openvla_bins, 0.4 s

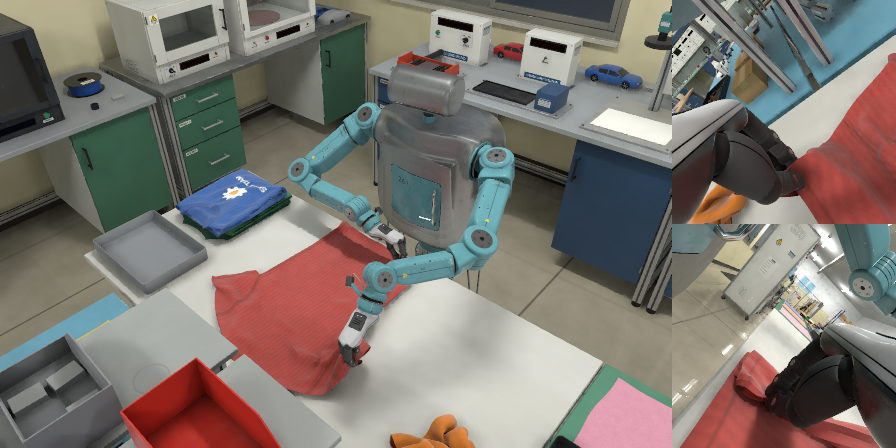R 211 118 1780, 34 89 30, 63 2 -77, 0, tips 14 36 124, 21 45 124, 6 47 125. L 38 334 1378, 1 83 55, 53 -47 70, 0, tips 15 -34 124, 21 -50 126, 5 -49 126. Base. Camera 1204, -4 -80 -60

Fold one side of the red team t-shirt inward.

128 128 128 128 128 128 0 128 128 128 128 128 128 128 128 128 114 111 132 126 132 133 0 128 128 128 128 128 128 128 128 128 128 128 128
